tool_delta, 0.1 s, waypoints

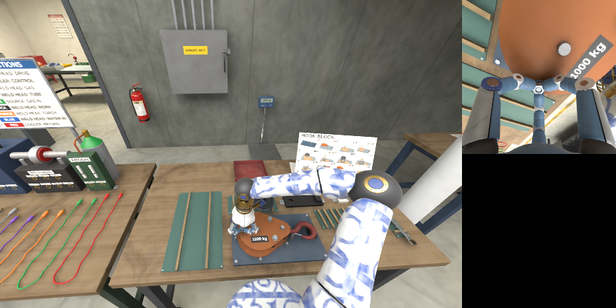R 47 673 375, 0 100 1, 3 1 -100, 14, tips 0 -15 132, 11 8 132, -14 8 133. Base. Camera 745, 0 60 80, 100 0 0

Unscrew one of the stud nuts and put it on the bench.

R501500500500500564504t500498500i502501500m498501499 B500500500
